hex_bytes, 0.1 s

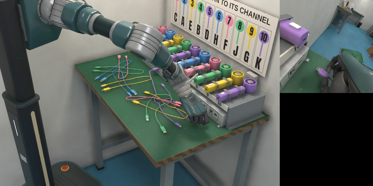R 247 865 1092, 19 98 8, 49 -2 -87, 4, tips 19 33 106, 19 59 108, 7 45 62, -10 44 55, -22 43 50. Base. Camera 892, 0 55 83, 100 0 0

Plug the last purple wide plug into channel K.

7FD8088017EF7E77FAFFF800800800800800800800800800800800800800800800800800800
